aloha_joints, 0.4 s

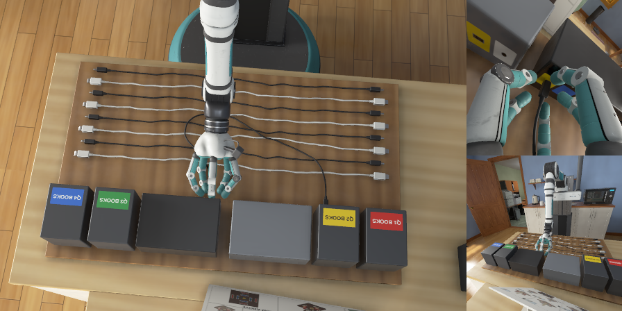R joints 6 74 98 -6 -52 109, 724 -43 61, 87 0 -50, -16 -95 -27, 43, tips 0 -31 146, 27 -9 146, 16 23 146, -17 23 146, -27 -9 146. Torso joints 852. Base. Camera 1074 31 1412, -31 -2 -95, -7 100 0
[0.097, 1.291, 1.704, -0.109, -0.901, 1.907, 0.27, 0.000, -0.031, 0.146, 0.027, -0.009, 0.146, 0.016, 0.023, 0.146, -0.017, 0.023, 0.146, -0.027, -0.009, 0.146, 0.852, 0.000, 0.000, 0.000]

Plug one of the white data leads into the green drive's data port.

[0.101, 1.266, 1.772, -0.110, -0.944, 1.901, 0.33, 0.000, -0.033, 0.147, 0.033, -0.010, 0.147, 0.020, 0.027, 0.146, -0.020, 0.028, 0.147, -0.032, -0.010, 0.147, 0.852, 0.000, 0.000, 0.000]
